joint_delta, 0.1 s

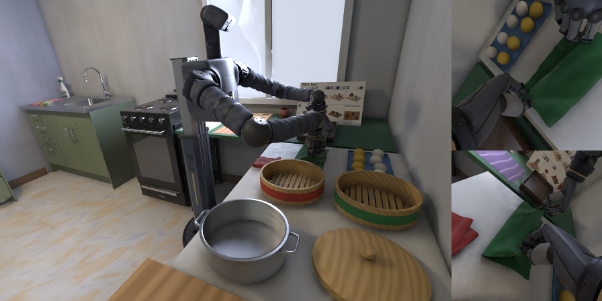R joints 65 30 -83 93 84 -51 -27, 491 1 53, -1 0 -100, 10 99 0, 0, tips 15 54 119, 24 53 125, 4 52 123, -12 50 122, -28 52 109. L joints 54 44 -64 100 58 -78 27, 516 195 56, -32 13 -94, -86 36 35, 0, tips 16 -45 122, 22 -55 125, 4 -55 124, -13 -51 122, -28 -52 109. Torso joints 687. Base. Camera 528 -1026 521, -38 84 -39, 92 38 -8

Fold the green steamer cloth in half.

R493491503470511502467500t504513492i496486494m500496498r500500500l500500500 L511468491445508488478500t501490496i499510496m500503499r500500500l500500500
